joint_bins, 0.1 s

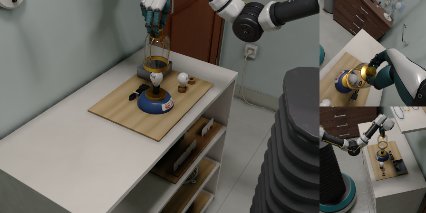R joints 45 28 86 65 -113 -52, 527 -312 300, 0 0 -100, 34 94 0, 24, tips 15 27 124, 24 66 126, 6 66 125, -10 43 56, -22 42 51. Torso joints 442. Base. Camera 326 796 803, 13 -80 -58, -98 -19 3

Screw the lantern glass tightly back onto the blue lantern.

126 128 126 128 129 124 23 128 128 128 128 128 128 128 128 128 128 128 128 128 128 128 128 128 128 128
